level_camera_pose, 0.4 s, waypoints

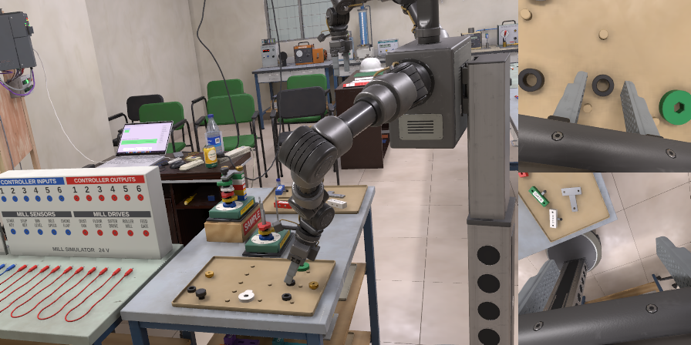R 298 258 2226, 0 100 0, 46 0 89, 110. L 5 714 1426, -41 90 13, 31 0 95, 39. Base. Camera 746, -3 27 96, 99 12 0
R574564807500600500546500589110 L501678606459590513531500595039 B500500500

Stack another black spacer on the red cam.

R574565807 L501681606459590513531500595039
